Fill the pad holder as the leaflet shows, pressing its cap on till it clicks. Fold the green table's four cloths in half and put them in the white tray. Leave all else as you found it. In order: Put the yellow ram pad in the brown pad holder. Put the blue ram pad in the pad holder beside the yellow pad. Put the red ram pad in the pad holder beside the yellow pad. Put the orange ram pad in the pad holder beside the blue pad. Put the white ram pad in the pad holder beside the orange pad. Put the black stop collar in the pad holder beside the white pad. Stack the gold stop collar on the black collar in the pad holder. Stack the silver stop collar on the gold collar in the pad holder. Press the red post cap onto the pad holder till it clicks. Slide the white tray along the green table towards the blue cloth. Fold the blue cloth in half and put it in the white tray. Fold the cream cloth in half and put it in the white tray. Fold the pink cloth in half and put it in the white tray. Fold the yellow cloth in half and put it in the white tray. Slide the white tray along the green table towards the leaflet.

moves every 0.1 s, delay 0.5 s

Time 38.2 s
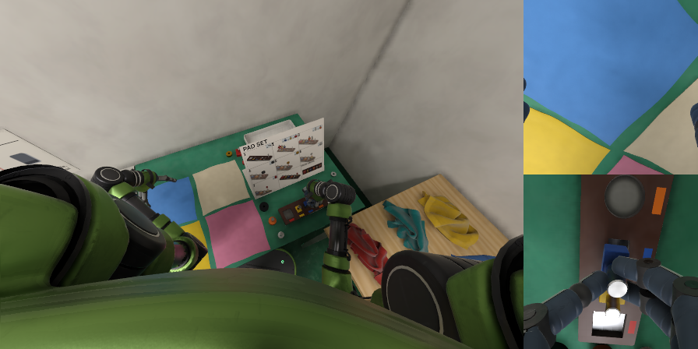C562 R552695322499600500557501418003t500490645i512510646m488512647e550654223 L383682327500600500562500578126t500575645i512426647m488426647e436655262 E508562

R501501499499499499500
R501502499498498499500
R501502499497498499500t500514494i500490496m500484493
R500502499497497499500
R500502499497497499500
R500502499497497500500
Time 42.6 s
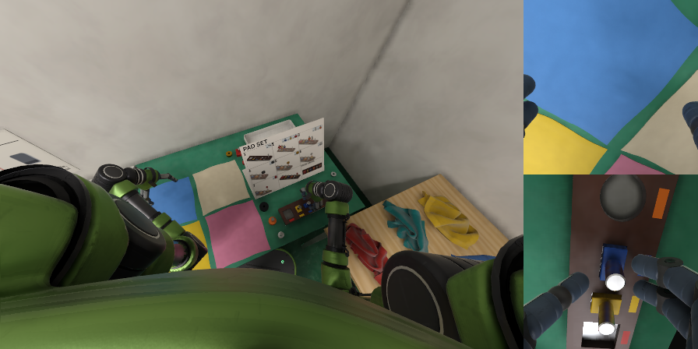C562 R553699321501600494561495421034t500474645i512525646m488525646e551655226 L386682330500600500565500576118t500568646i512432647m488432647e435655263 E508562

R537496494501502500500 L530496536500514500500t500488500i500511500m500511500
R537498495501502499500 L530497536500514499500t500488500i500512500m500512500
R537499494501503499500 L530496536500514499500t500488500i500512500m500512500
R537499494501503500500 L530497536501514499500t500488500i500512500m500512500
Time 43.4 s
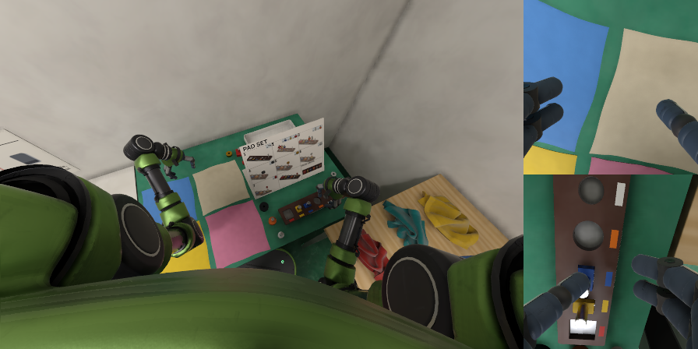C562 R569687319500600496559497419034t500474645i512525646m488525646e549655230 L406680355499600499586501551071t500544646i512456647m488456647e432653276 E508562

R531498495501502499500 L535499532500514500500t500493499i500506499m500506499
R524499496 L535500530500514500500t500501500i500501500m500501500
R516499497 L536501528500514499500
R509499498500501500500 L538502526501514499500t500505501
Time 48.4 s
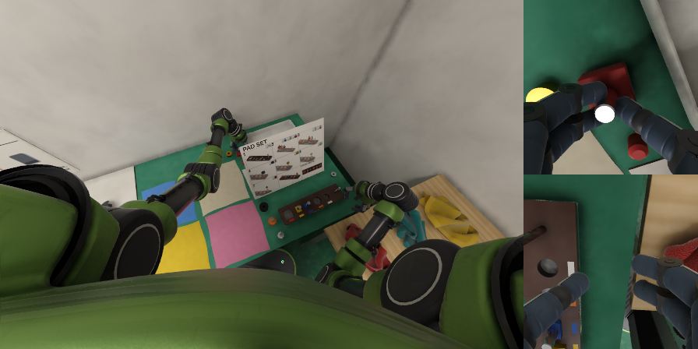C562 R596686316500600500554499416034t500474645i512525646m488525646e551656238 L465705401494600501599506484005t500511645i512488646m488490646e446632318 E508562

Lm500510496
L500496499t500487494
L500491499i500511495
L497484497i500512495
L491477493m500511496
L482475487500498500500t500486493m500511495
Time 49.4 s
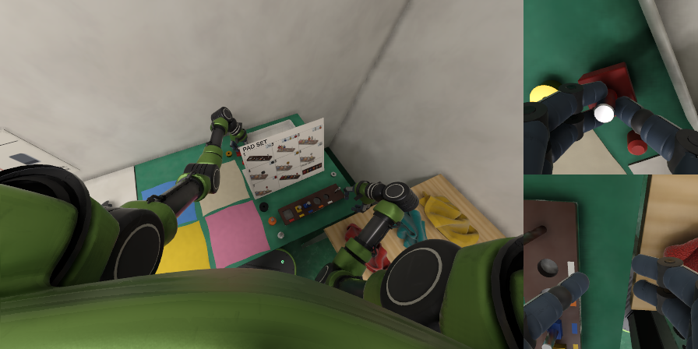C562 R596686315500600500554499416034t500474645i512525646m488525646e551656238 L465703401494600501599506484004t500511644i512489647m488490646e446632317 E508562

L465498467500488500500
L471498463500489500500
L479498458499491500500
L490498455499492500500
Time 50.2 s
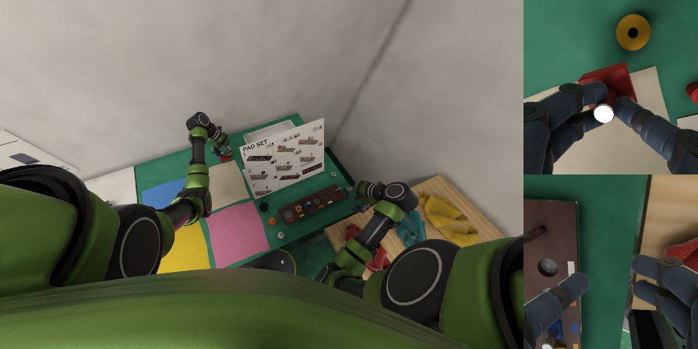C562 R596686316500600500554499416034t500474645i512525646m488525646e551656238 L444694384495600500600505503004t500510644i512489646m488490646e439646298 E508562

L520498455499495500500
L520498455499496500500
L520498456499496500500
L520498456500496499500
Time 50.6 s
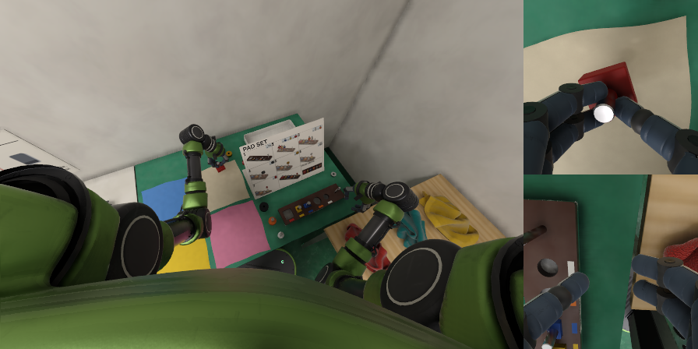C562 R596686316500600500554499416034t500474645i512525646m488525646e551656239 L442693368495600500599505512004t500510644i512489646m488490646e440652282 E508562

L520498456500495499500
L520498455500495500500
L520497456499495500500
L523497457500496500500
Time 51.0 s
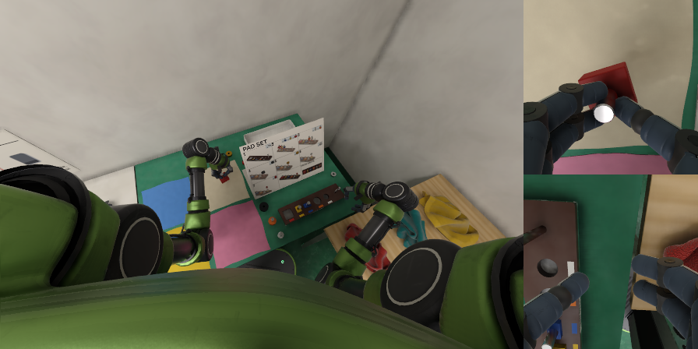C562 R596686316500600500554499416034t500474645i512525646m488525646e551656239 L449692352494600499598506518004t500510644i512489646m488490646e442655266 E508562

L527497460500496500500
L531497464
L536497470500500499500
L540497476500503499500
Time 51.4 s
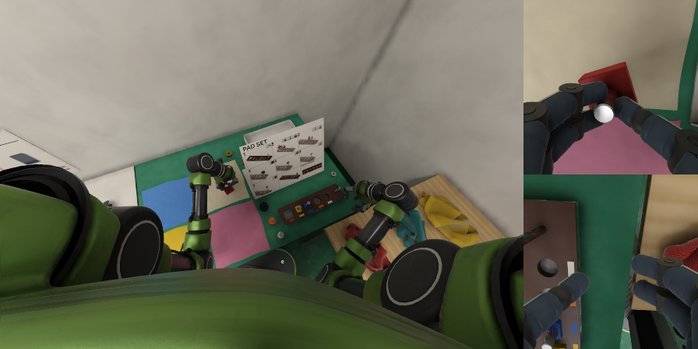C562 R596686316500600500554499416034t500474645i512525646m488525646e551656239 L456692336495600499597506524004t500510644i512489646m488490646e443656249 E508562

L543497481500505499500
L546496487500506499500
L547496491500506499500
L548496494500506499500
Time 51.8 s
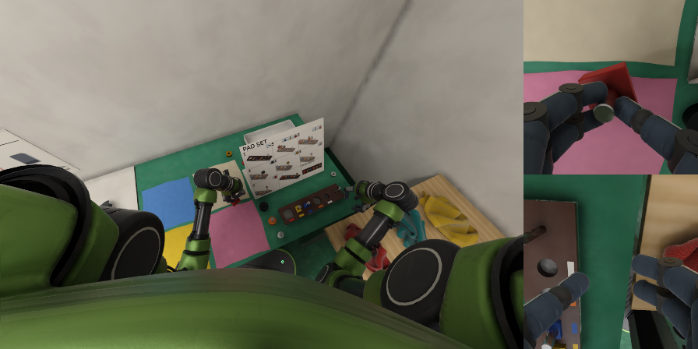C562 R596686316500600500554499416034t500474645i512525646m488525646e551656239 L466691322494600498596506528004t500510644i512489646m488490646e440653235 E508562

L548496494500506499500
L548496494500507499500
L548495494500507499500
L547496494500507500500
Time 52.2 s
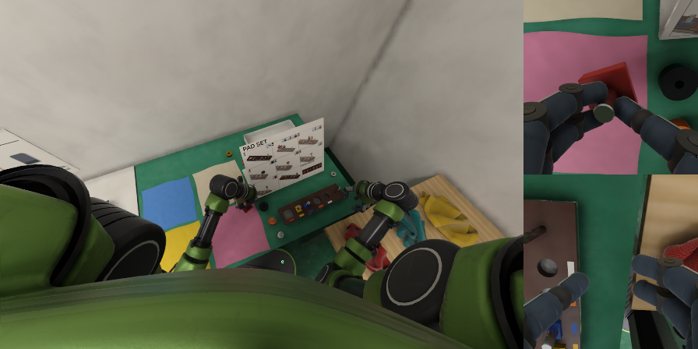C562 R596686316500600500554499416034t500474645i512525646m488525646e551656239 L481690315494600499597506523004t500510644i512489646m488490646e434653234 E508562

L547496494500506500500
L547498494500506499500
L547501494500506499500
L542508495500505499500
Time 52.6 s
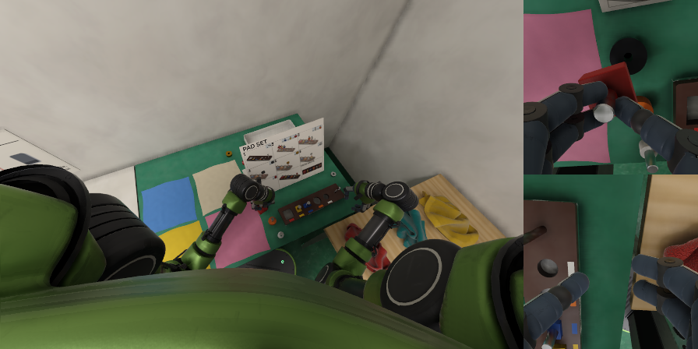C562 R596686316500600500554499416034t500474645i512525646m488525646e551656239 L499689313494600500599506516004t500510644i512489646m488490646e434655244 E508562

L533516496
L521520497
L509520498
L502514499
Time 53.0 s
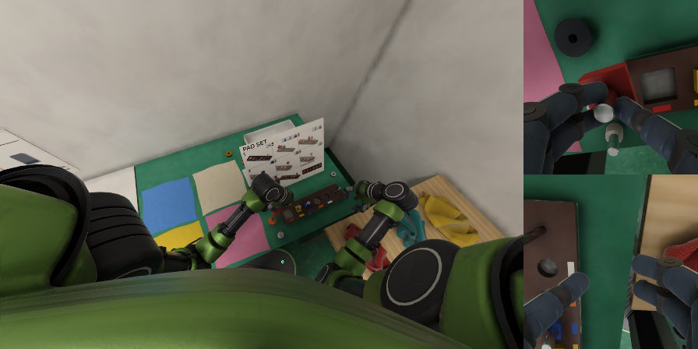C562 R596686316500600500554499416034t500474645i512525646m488525646e551656239 L516688311494600500599506508004t500510644i512489646m488490646e441656254 E508562

hold
hold
hold
hold
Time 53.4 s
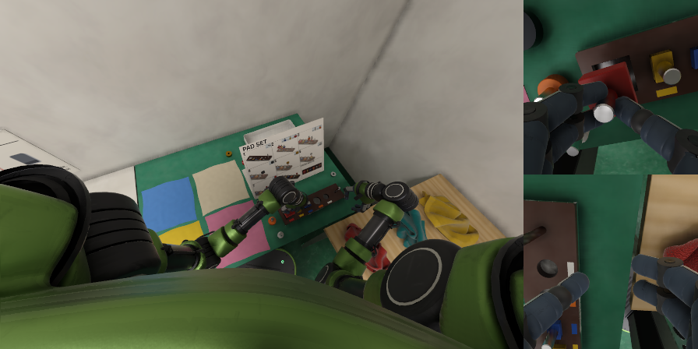C562 R596686316500600500554500416034t500474645i512525646m488525646e551656239 L529693309494600500600506503004t500510644i512489646m488490646e447656259 E508562

L499500499500501501500t500486494i500514494m500512494
L499502499501502502500
L500503499501502502500
L500503499501502503500
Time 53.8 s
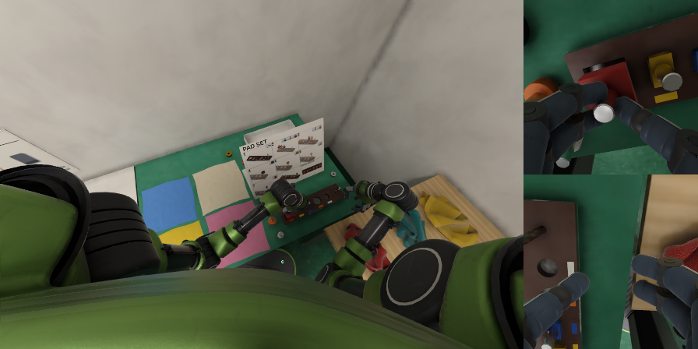C562 R596686316500600500554500416034t500474645i512525646m488525646e551656239 L530697309494600500600506503004t500510644i512489646m488490646e447656259 E508562

L500503499501502503500
L500503500501501503500
L499503500
L499504499
L499505499
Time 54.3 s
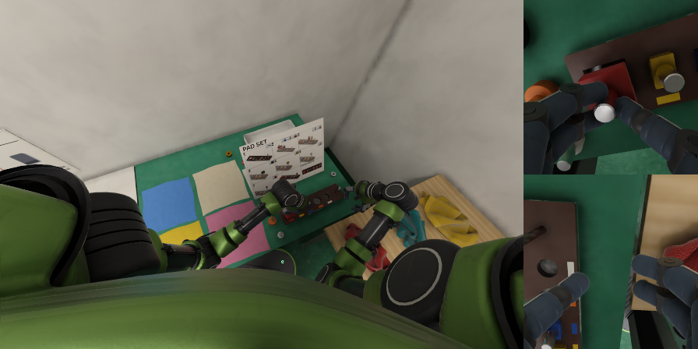C562 R596686316500600500554500416034t500474645i512525646m488525646e551656239 L530698309492600501600508502004t500511644i512489646m488490646e447656259 E508562

L499505499
L499505499
L499505499
L499505499
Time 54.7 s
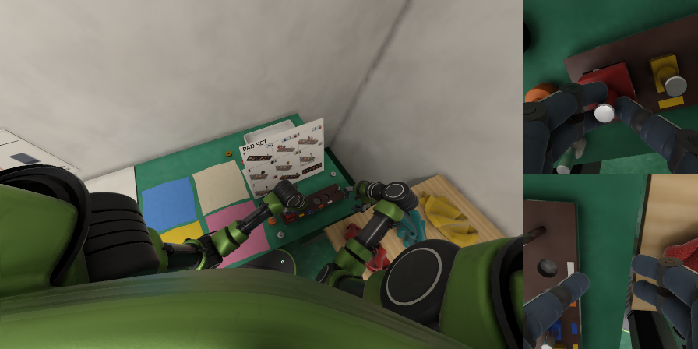C562 R596686316500600500554500416034t500474645i512525646m488525646e551656239 L530699310489599502599511500004t500511644i512489646m488490646e448656260 E508562

L499504499
L499504499
L499504499
hold
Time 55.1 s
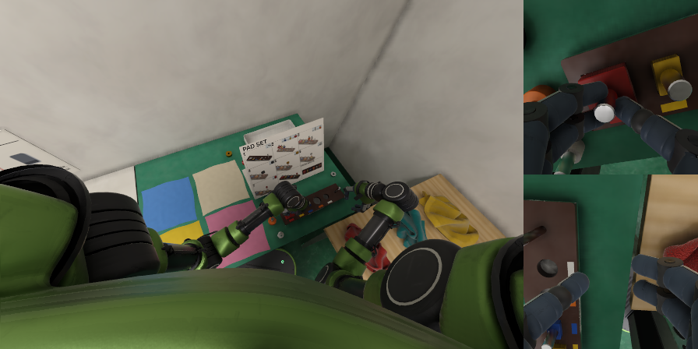C562 R596686316500600500554500416034t500474645i512525646m488525646e551656239 L530701310489599502599511500004t500511644i512489646m488490646e448656259 E508562

L499499499
hold
hold
hold
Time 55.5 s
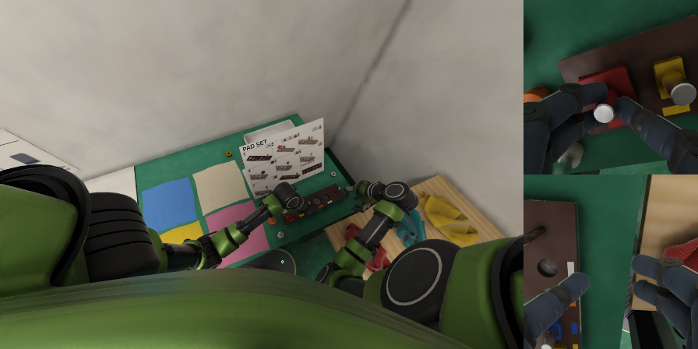C562 R596686316500600500554500416034t500474645i512525646m488525646e551656239 L530703310489599502599511500004t500510644i512489646m488490646e448656259 E508562

hold
hold
Lt500492497i500509497m500507498
Lt500499500i500502500m500501500
Lt500501500i500499500m500499500
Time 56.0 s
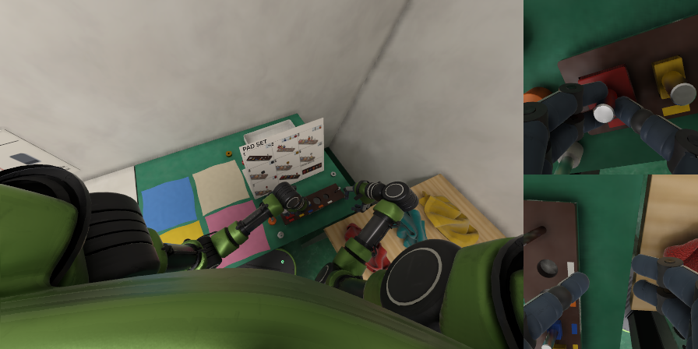C562 R596686316500600500554500416034t500474645i512525646m488525646e551656239 L530702309489599502599511500004t500510644i512489646m488490646e448656259 E508562

Lt500502500i500498500m500498500
Lt500503499i500497499m500497499
Lt500506500i500494500m500493500
Lt500511501i500489500m500488500
Lt500509501m500489500
Li500495500m500494501
Li500499500m500499500
hold
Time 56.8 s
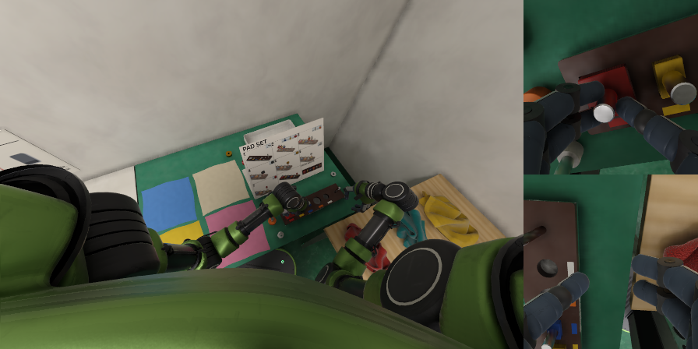C562 R596686316500600500554500416034t500474645i512525646m488525646e551656239 L530702309489599502599511500010t500514644i512486646m488487646e448656259 E508562

Lm500501500
hold
hold
R503499498 L499496500
R508499496 L499491500
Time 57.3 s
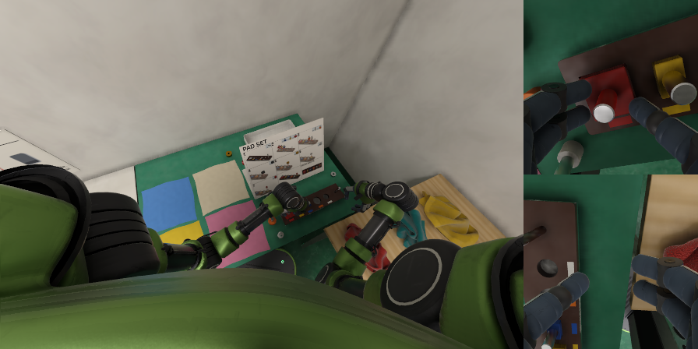C562 R596686316500600500554500416034t500474645i512525646m488525646e551656239 L530702309489599502599511500030t500524645i512477647m488477646e448656259 E508562

R515498494 L499484500
R521498492 L499479499500501500500t500501500m500499500
R526498491500501500500 L494475497500502500500
R530498489 L489474494500503500500t500502500i500498500m500498500
R532497488 L480480491500507499500
R533497488500501500500 L474488489499512499500
R532497488 L470495488499515499500
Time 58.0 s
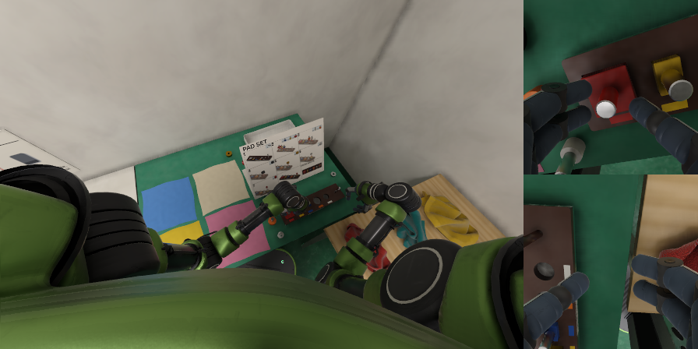C562 R598686315500600500554500416034t500474645i512525646m488525646e552656240 L530700310489599502599511500030t500524645i512477647m488477647e448656259 E508562

R532497488 L469499487499515499500
R533497488500501499500 L469504487499515499500
R533498488 L471509488498514499500
R533497489 L478518491499509500500
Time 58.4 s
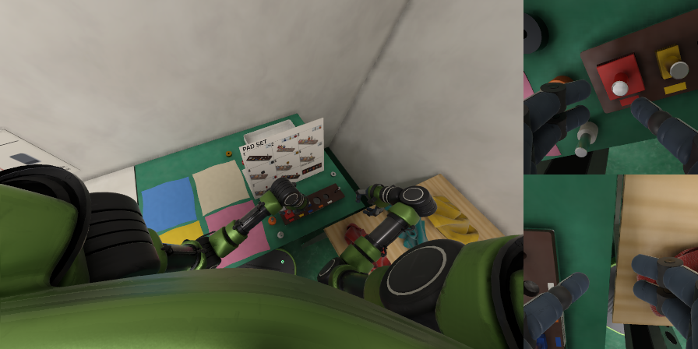C562 R609685312500600500553500415034t500474645i512525646m488525646e556656243 L526691308490599503599510496033t500525646i512476647m488476647e446656258 E508562

R532497489 L486525494
R530497489500501500500 L493528497
R526498490 L497526499
R520498492 L499520499500500500500
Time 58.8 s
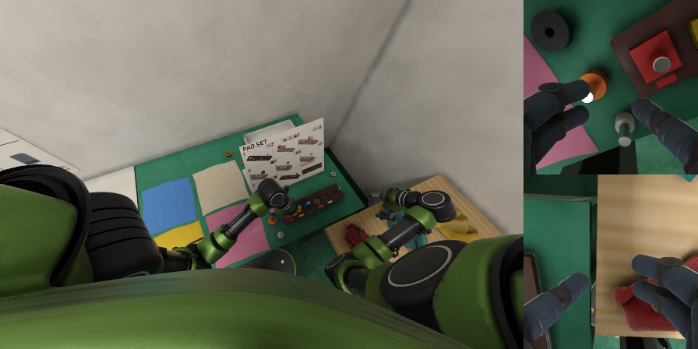C562 R621685308499600500552500415034t500474645i512525646m488525646e562655247 L516691304492600503597508478034t500526646i512475647m488475647e439656252 E508562

R514498495 L499514499
R507498497 L499508499
hold
hold
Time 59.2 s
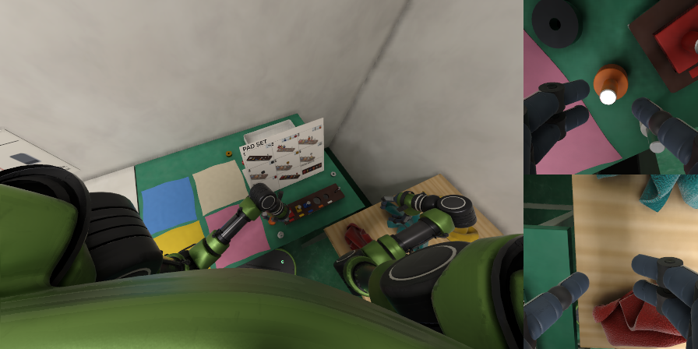C562 R633684304500600500551500414034t500474645i512525646m488525646e570654250 L510698302492600503595508470034t500526646i512475647m488475647e434655248 E508562

hold
R499499499
hold
hold
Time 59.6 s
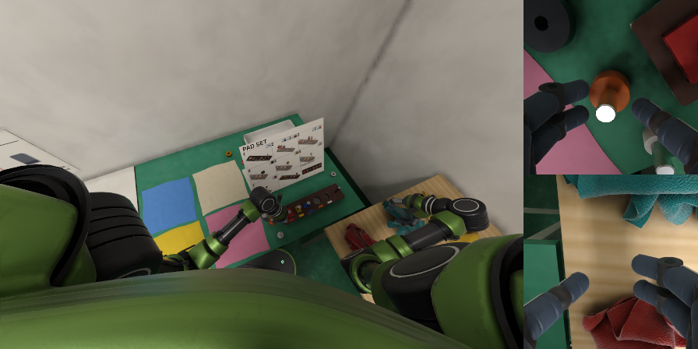C562 R639684302499600500551501414034t500474645i512525646m488525646e574653251 L509704302492600503595508470034t500526646i512475647m488475647e433655247 E508562

R498499499
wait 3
Lt500496500i500505500m500504500
Lt500495500m500505500
Lt500495500i500505500m500505500
Lt500495500i500505500m500505500
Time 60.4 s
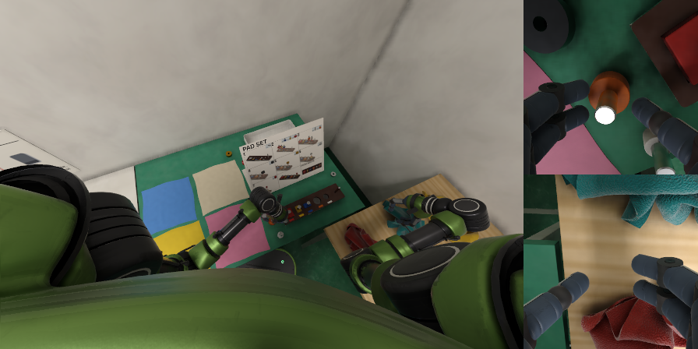C562 R639684302500600500551500414034t500474645i512525646m488525646e574653251 L510705302492600503595508470034t500526646i512475647m488475647e434655247 E508562

Lt500495500i500505500m500505500
Lt500495500i500505500m500505500
Lt500495500i500506500m500505500
Lt500495500i500506500m500505500
Lt500495500i500506500m500505500
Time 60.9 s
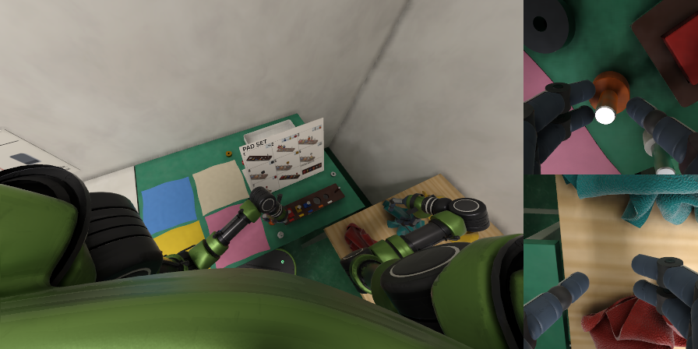C562 R639684302500600500551500414034t500474645i512525646m488525646e574653251 L510705302492600503595508470024t500521645i512480647m488480647e434655247 E508562

Lt500495500i500506500m500501500
Lt500500499i500506500
Lt500494497i500505498m500506498
Lt500489495i500508496m500511496
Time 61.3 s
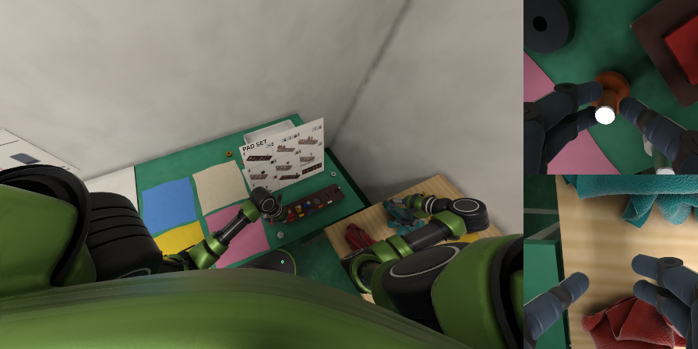C562 R639684302500600500551500414034t500474645i512525646m488525646e574653251 L510705302492600503595508470013t500515646i512485647m488485647e434655247 E508562

Lt500487495m500511496
Li500508496
Lt500488495
hold
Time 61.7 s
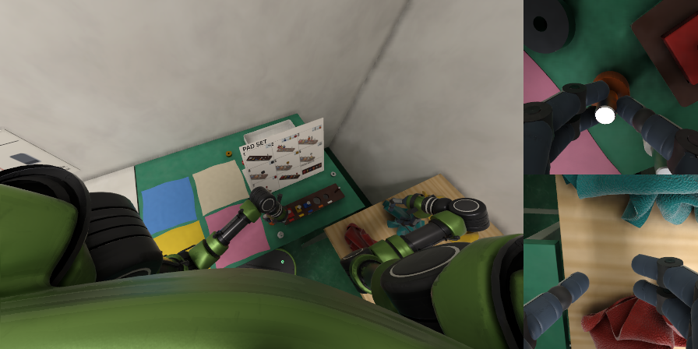C562 R639684302500600500551500414034t500474645i512525646m488525646e574653251 L510705302492600503595508470007t500513646i512491648m488486647e434655247 E508562

hold
hold
hold
L498499500
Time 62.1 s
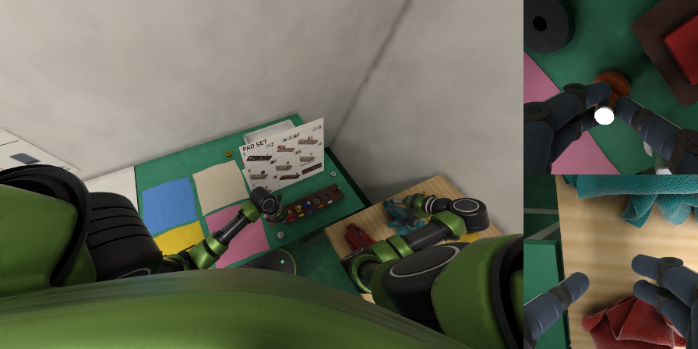C562 R639684302500600500551500414034t500474645i512525646m488525646e574653251 L510705302492600503595508470004t500511645i512491647m488488647e434655247 E508562

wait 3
L499495499
L499489499
L499479499
L500470499
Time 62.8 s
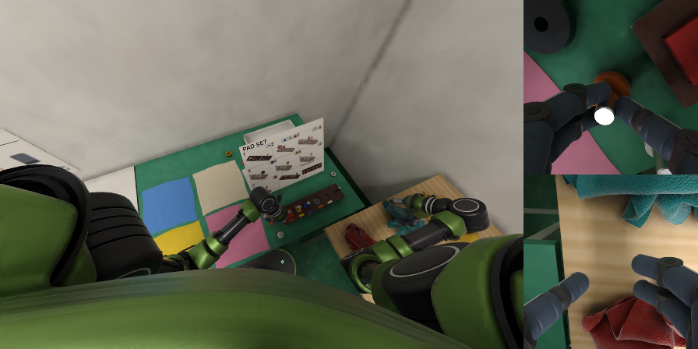C562 R639684302500600500551500414034t500474645i512525646m488525646e574653251 L509705302492600503595508470004t500511645i512492646m488488647e434655247 E508562

L502463500m500511495
L505460502t500486494i500509496m500513495
L513464506t500485493i500511495m500514494
L523471510500501500500t500484493
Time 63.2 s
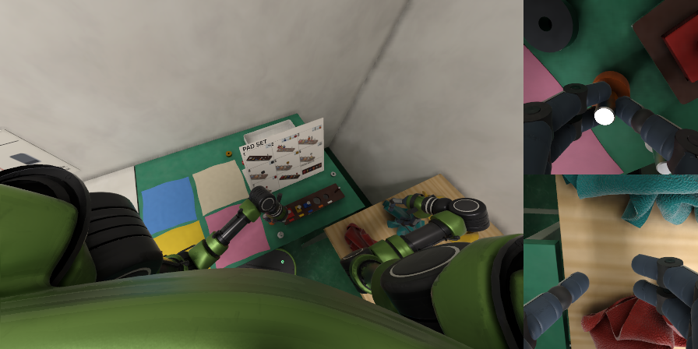C562 R639684302500600500551500414034t500474645i512525646m488525646e574653251 L509703302492600503595508470004t500511645i512492646m488488647e434655247 E508562

L532482513m500515494
L537491515500502501500
L539497515
L540498516500502500500
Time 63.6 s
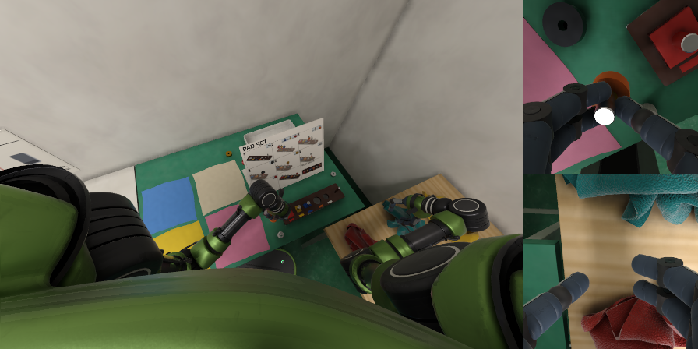C562 R639684302500600500551500414034t500474645i512525646m488525646e574653251 L511690302493600503595508470004t500511645i512492646m488488647e436655249 E508562

L540499516
L540499517
L540499516500501500500
L540498516500502500500
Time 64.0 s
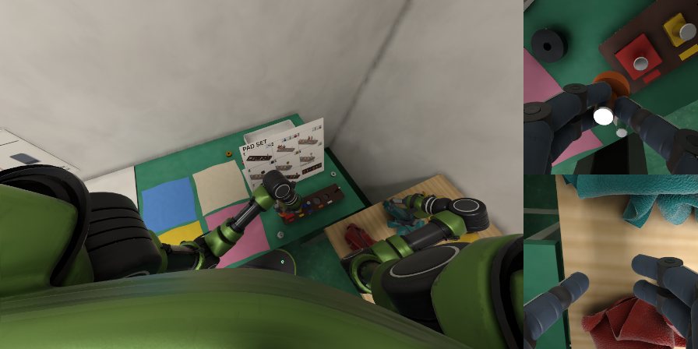C562 R639684302500600500551500414034t500474645i512525646m488525646e574653251 L522684307492600503594509468003t500510645i512492646m488488647e446656258 E508562

L539498516
L539499517
L540500516501501499500
L539501516501502500500
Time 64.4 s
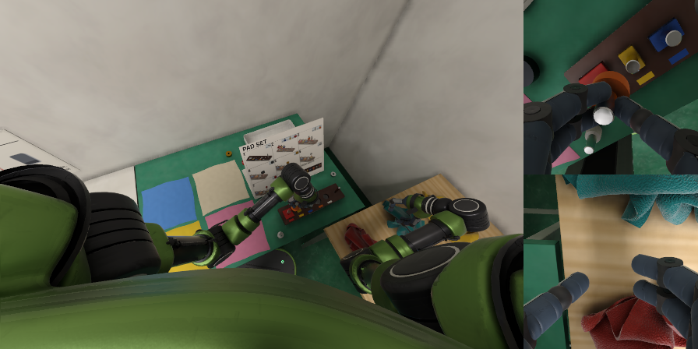C562 R639684302500600500551500414034t500474645i512525646m488525646e573653250 L535684313491600503594509467003t500510645i512492646m488488647e458654267 E508562

L536508515
L531516513
L521525508
L511528504
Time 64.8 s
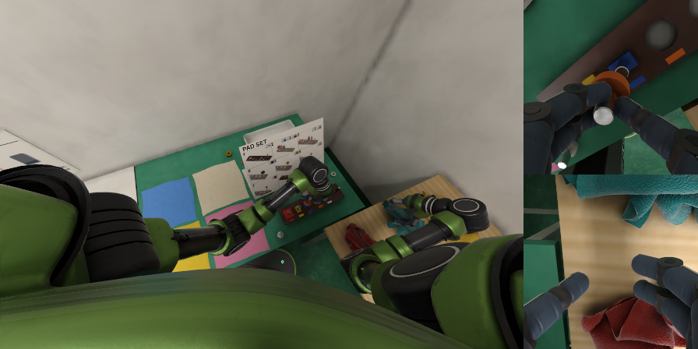C562 R639684302500600500551500414034t500474645i512525646m488525646e573653250 L552684320491600503593510465003t500510645i512492646m488488647e471649275 E508562

L503525501
L500519499
L499510499
hold
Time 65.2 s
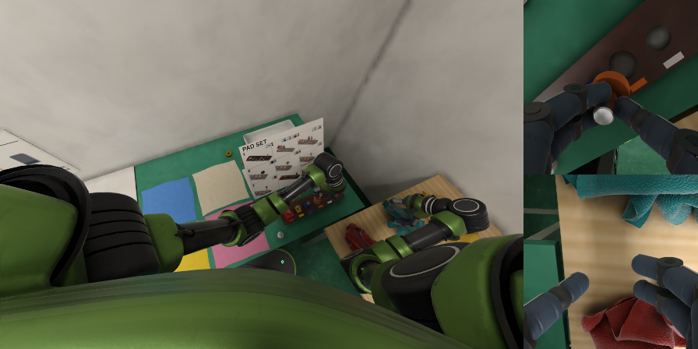C562 R639684301500600500551500414034t500474645i512525646m488525646e573653250 L565688325490599503593511464003t500510645i512492646m488488647e482643282 E508562

hold
hold
hold
L498501499
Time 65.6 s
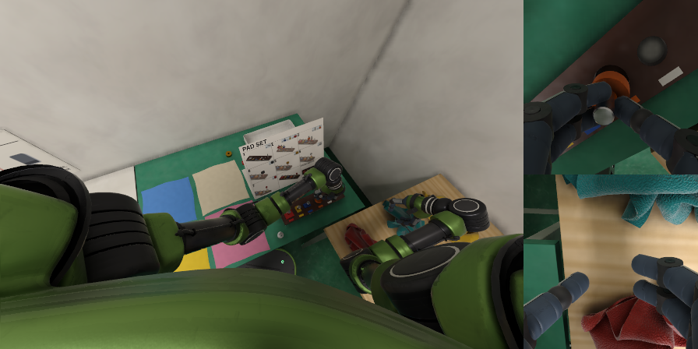C562 R639684301500600500551500414034t500474645i512525646m488525646e573653250 L567696326490599503593510464003t500510645i512492646m488488647e484642283 E508562

L498502500
L498504500500500501500
L499504500t500486493m500516493
L499504500
L499504499
L499504499
